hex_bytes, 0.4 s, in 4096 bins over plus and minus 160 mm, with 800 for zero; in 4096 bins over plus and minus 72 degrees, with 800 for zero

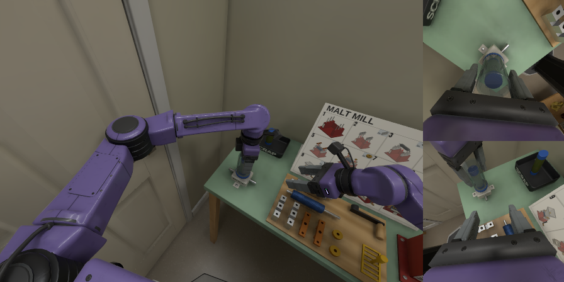R 272 467 295, -47 70 53, 75 0 66, 66. L 126 515 389, 0 100 0, -4 0 -100, 67. Base. Camera 622, 0 72 70, 100 0 0

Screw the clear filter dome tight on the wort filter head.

8008008008008008004C38007FF81D7FF800572484800800800
